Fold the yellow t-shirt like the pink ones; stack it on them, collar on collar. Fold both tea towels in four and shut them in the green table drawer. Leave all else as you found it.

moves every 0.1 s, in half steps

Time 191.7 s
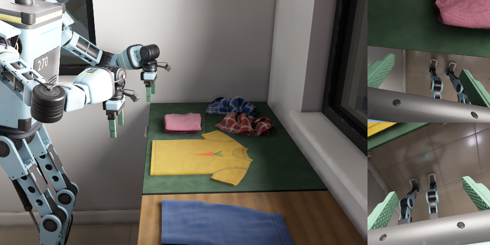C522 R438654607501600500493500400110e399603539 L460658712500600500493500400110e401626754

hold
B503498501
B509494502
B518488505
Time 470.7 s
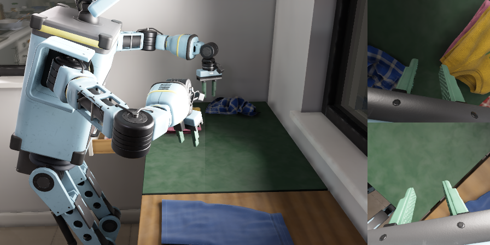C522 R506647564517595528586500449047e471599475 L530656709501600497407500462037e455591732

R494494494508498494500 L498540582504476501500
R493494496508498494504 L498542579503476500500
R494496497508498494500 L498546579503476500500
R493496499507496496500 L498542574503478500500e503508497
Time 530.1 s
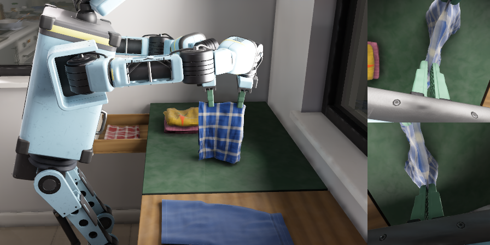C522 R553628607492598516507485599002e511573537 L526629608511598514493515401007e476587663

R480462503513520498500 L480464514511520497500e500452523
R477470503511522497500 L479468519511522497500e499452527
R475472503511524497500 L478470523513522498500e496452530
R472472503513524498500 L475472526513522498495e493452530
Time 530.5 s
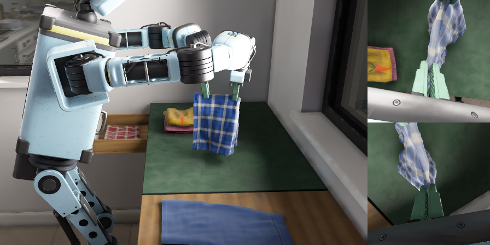C522 R548622608497597525523476594002e510570528 L522622613516596521477524406007e476576669

R470472502513524498500 L475474529514524497500e493460530
R470472502513522498500 L475474529513524496500e491458533
R469476503511522497500 L475476529513524498500e489456531
R470474505513524496500 L476472530511522497500e488460533
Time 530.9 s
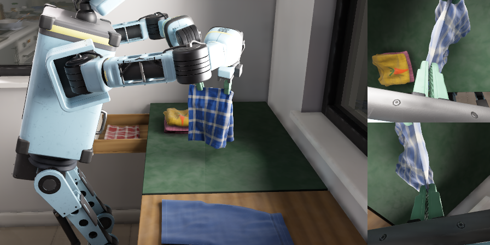C522 R541615609504594534538467586002e507567520 L517616619524594526462533414004e474567676

R470476505511524494500 L474474530511522497500
R469476506508524494500 L475476531510524496500
R469476509508526494500 L475476531510524496500e482466538
R468476513508526494500 L475476534511524494500e476450536
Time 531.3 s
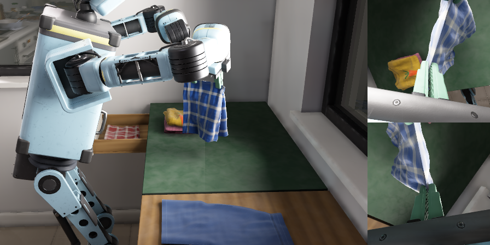C522 R533610611514590540551458575002e505564514 L512611626533590527449541424004e471560684

R466476515508524491500 L474476536513524496500e475456537
R468480513507524493500 L475478534510522496500
R482488507504516496500 L483486523506512497500
hold
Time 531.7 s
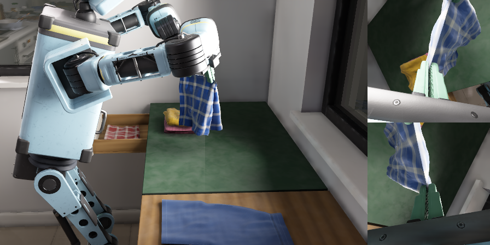C522 R527606614523588542559453566002e504561513 L507607631539588527441547434004e467554691

hold
R507500496
L499500501501500501500
hold
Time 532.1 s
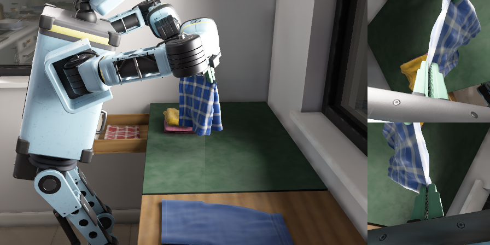C522 R527606614523588543559453566002e504561513 L507607631539588527441547434004e467554691

hold
hold
hold
hold
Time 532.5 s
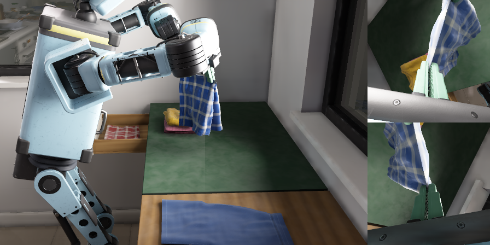C522 R527606614523588543559453566002e504561513 L508607631539588527441547434004e467554691

hold
hold
hold
hold
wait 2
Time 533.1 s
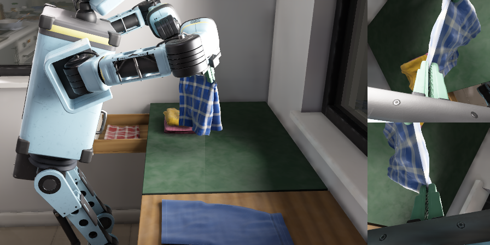C522 R527606614523588543559453566002e504561513 L507607631539588527441547434004e467554691

hold
hold
hold
hold
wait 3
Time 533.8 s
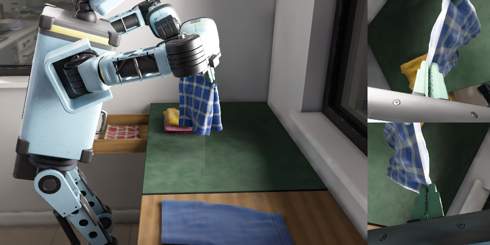C522 R527606614523588543559453566002e504561513 L507607631539588527441547434004e467554691

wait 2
R503494500 L501492501
R499488504 L501486501
R499490504 L500488500
hold
